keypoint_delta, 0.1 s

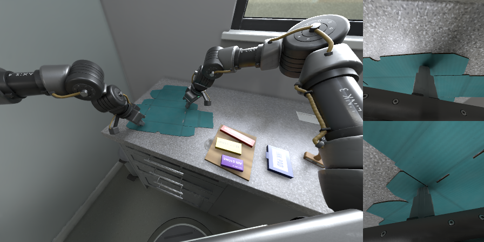R 34 407 544, -30 92 26, -66 0 -75, 0. L -190 406 407, 21 90 37, -85 -1 52, 0. Base. Head -8 44. Camera 425, 0 69 72, 100 0 0

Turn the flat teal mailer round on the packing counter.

R494507507502500504496500497 L506506488502502495502502495 B500500500
